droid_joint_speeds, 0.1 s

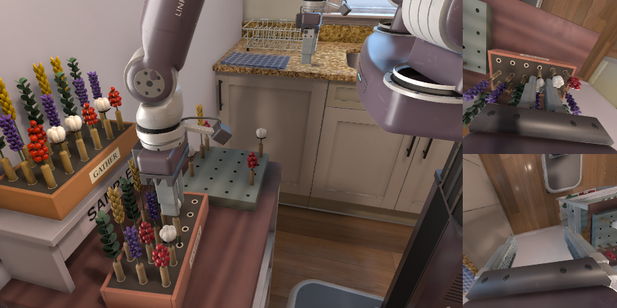R joints 26 2 37 123 0 18 -27, 285 -300 248, 0 0 -100, 0 100 0, 94. L joints 23 36 32 88 1 24 -13, 423 341 154, 0 -1 -100, -19 98 -1, 19. Torso joints 914. Base. Camera 196 694 511, 27 -80 -54, -95 -32 -1

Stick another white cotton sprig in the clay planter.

[0.00, 0.00, 0.00, 0.00, 0.00, 0.00, 0.00, 0.00, -0.01, 0.12, 0.04, -0.06, 0.00, -0.10, 0.00, 0.81, 0.000, 0.000, 0.000, 0.00]
